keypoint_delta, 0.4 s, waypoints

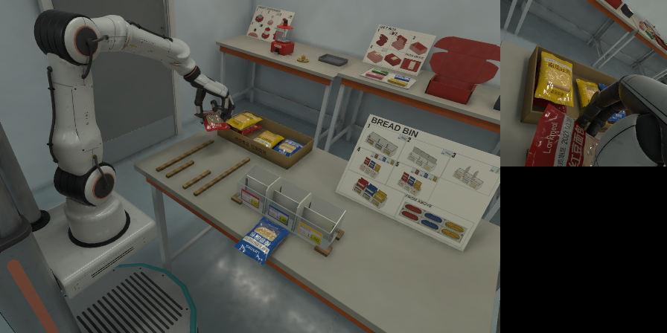R -104 585 1125, 3 100 -6, 92 -1 38, 61, tips 21 24 177, 34 105 178, 9 106 178, -14 57 92, -30 56 83. Base. Camera 723, 4 59 81, 100 -7 0

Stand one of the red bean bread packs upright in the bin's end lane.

R412538495519498497471501518t500507499i500497500m500497499r500500500l501500499 B500500500
